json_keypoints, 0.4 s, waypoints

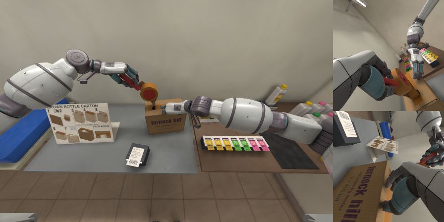R 646 -27 1012, 69 12 -72, -2 99 14, 40, tips 21 28 153, 34 88 154, 9 88 154. L 681 191 1190, 23 -46 -86, -9 87 -49, 16, tips 21 -38 153, 32 -75 155, 10 -74 155. Base. Head 0 46. Camera 128 0 1534, 70 0 -72, 0 -100 0
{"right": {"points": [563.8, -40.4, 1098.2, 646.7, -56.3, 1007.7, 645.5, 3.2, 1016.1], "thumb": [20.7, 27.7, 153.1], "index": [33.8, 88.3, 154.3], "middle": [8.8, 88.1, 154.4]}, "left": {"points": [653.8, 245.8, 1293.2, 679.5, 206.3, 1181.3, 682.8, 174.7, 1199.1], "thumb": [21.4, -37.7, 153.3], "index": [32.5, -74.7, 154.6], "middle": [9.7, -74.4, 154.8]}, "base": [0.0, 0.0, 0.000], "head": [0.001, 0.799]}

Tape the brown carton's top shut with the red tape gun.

{"right": {"points": [565.6, -40.9, 1085.2, 646.4, -58.0, 992.9, 645.6, 2.8, 1001.3], "thumb": [32.7, 26.7, 154.0], "index": [35.3, 88.0, 155.0], "middle": [8.5, 88.3, 154.3]}, "left": {"points": [649.6, 307.5, 1287.1, 675.9, 259.0, 1180.0, 677.8, 240.7, 1190.9], "thumb": [20.0, -64.8, 144.3], "index": [29.6, -51.9, 145.2], "middle": [8.5, -62.6, 149.6]}, "head": [0.004, 0.800]}
